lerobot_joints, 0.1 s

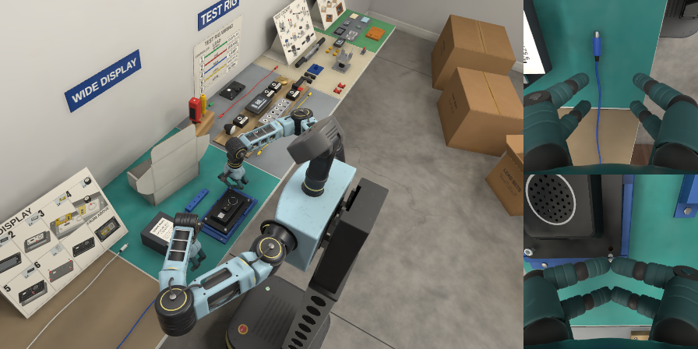R joints 69 49 -84 115 -107 86 -114, 413 -160 47, 1 0 -100, 100 0 1, 0, tips 19 -8 108, 19 8 108, -19 7 108, -19 -6 108. L joints 98 72 -112 134 -98 78 -116, 344 240 83, 0 0 -100, -100 -2 0, 47, tips 19 32 131, 19 -32 131, -19 -32 131, -19 32 131. Torso joints 676. Base. Camera -96 766 1299, 26 -62 -74, -86 -49 11
{"right_j1.pos": 69.0, "right_j2.pos": 49.1, "right_j3.pos": -84.2, "right_j4.pos": 114.7, "right_j5.pos": -107.1, "right_j6.pos": 86.3, "right_j7.pos": -114.5, "right_grip.pos": 0, "right_thumb_x.pos": 18.6, "right_thumb_y.pos": -7.9, "right_thumb_z.pos": 108.0, "right_index_x.pos": 18.6, "right_index_y.pos": 7.9, "right_index_z.pos": 107.9, "right_middle_x.pos": -18.6, "right_middle_y.pos": 6.5, "right_middle_z.pos": 108.0, "right_ring_x.pos": -18.6, "right_ring_y.pos": -6.1, "right_ring_z.pos": 108.0, "left_j1.pos": 98.3, "left_j2.pos": 72.3, "left_j3.pos": -112.0, "left_j4.pos": 134.3, "left_j5.pos": -98.4, "left_j6.pos": 78.2, "left_j7.pos": -116.4, "left_grip.pos": 42, "left_thumb_x.pos": 19.0, "left_thumb_y.pos": 31.8, "left_thumb_z.pos": 130.9, "left_index_x.pos": 18.6, "left_index_y.pos": -31.6, "left_index_z.pos": 130.9, "left_middle_x.pos": -18.6, "left_middle_y.pos": -32.5, "left_middle_z.pos": 130.9, "left_ring_x.pos": -18.6, "left_ring_y.pos": 32.1, "left_ring_z.pos": 130.9, "t1.pos": 676.4, "forward.pos": 0.0, "left.pos": 0.0, "turn_left.pos": 0.0}

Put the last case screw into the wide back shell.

{"right_j1.pos": 68.8, "right_j2.pos": 48.8, "right_j3.pos": -84.4, "right_j4.pos": 114.4, "right_j5.pos": -107.4, "right_j6.pos": 86.1, "right_j7.pos": -114.4, "right_grip.pos": 0, "right_thumb_x.pos": 18.6, "right_thumb_y.pos": -6.9, "right_thumb_z.pos": 107.2, "right_index_x.pos": 18.6, "right_index_y.pos": 5.5, "right_index_z.pos": 106.3, "right_middle_x.pos": -18.6, "right_middle_y.pos": 4.1, "right_middle_z.pos": 106.6, "right_ring_x.pos": -18.6, "right_ring_y.pos": -3.7, "right_ring_z.pos": 106.6, "left_j1.pos": 98.3, "left_j2.pos": 72.3, "left_j3.pos": -112.0, "left_j4.pos": 134.3, "left_j5.pos": -98.4, "left_j6.pos": 78.2, "left_j7.pos": -116.4, "left_grip.pos": 42, "left_thumb_x.pos": 19.0, "left_thumb_y.pos": 32.3, "left_thumb_z.pos": 130.7, "left_index_x.pos": 18.6, "left_index_y.pos": -31.1, "left_index_z.pos": 130.5, "left_middle_x.pos": -18.6, "left_middle_y.pos": -32.8, "left_middle_z.pos": 130.8, "left_ring_x.pos": -18.6, "left_ring_y.pos": 32.5, "left_ring_z.pos": 130.9, "t1.pos": 676.4, "forward.pos": 0.0, "left.pos": 0.0, "turn_left.pos": 0.0}
